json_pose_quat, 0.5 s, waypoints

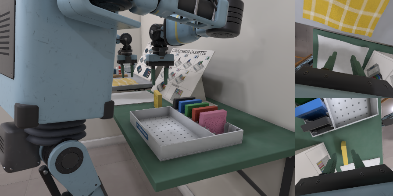R 384 -44 135, -1 0 -100, -88 48 1, 44. L 490 312 113, 0 -1 -100, 91 -42 0, 44. Base. Camera -276 -643 308, 67 69 -27, 71 -70 -1
{"right": {"position": [0.384, -0.044, 0.135], "rotation": [0.005, 0.510, -0.860, -0.003], "gripper": 0.044}, "left": {"position": [0.490, 0.312, 0.113], "rotation": [0.003, 0.842, 0.540, -0.002], "gripper": 0.044}, "base": [0.000, 0.000, 0.000]}

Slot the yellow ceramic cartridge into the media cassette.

{"right": {"position": [0.391, -0.020, 0.116], "rotation": [0.000, 0.452, -0.892, -0.005]}, "left": {"position": [0.490, 0.311, 0.114]}}
